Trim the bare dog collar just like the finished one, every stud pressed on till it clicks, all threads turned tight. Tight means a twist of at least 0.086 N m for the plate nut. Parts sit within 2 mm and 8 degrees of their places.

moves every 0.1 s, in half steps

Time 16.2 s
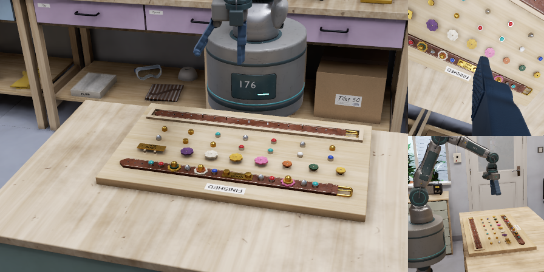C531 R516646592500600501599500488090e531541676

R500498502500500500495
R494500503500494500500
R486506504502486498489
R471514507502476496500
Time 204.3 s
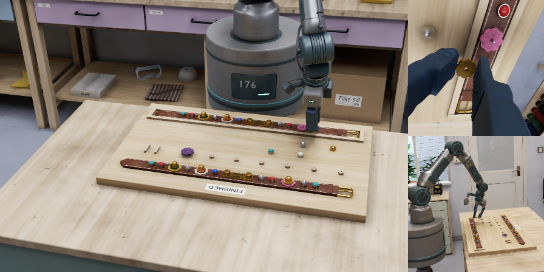C531 R569702612507596527526472592022e553562647

R484506556
R489508542
R493508527
R496506516
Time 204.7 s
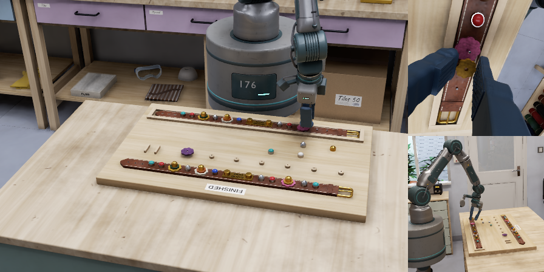C531 R567704619507596527526472592022e552560649

R498502507
hold
hold
hold
R490506509
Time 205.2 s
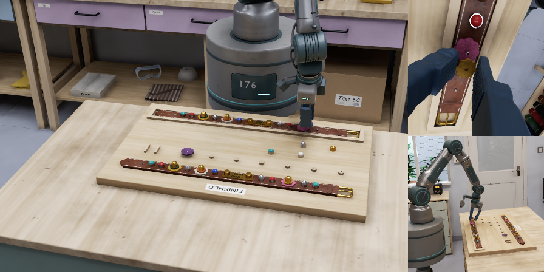C531 R567704619507596527526472592022e552560649

R483514513
R483516513
R491512506
R497510503
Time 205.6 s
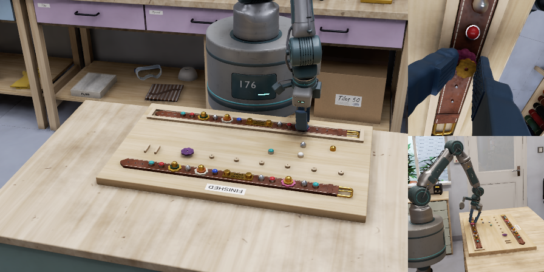C531 R564708621508596528526471592022e551561647

R499510502
R500506500
R499502502
hold
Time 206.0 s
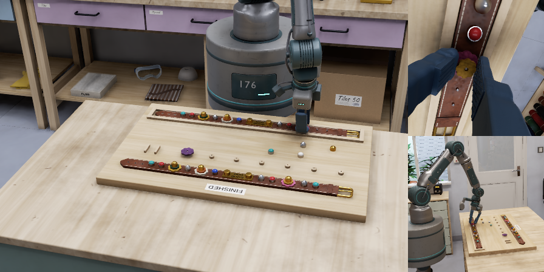C531 R564709621507596527526472592022e552562646

R499498502
hold
hold
R499498504
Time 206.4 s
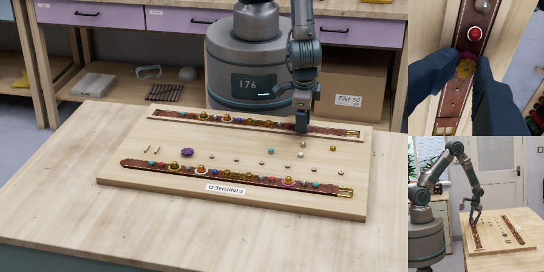C531 R564709621507596527526472592022e552562646

R499498504500502500510
R499498504500502500504
hold
hold
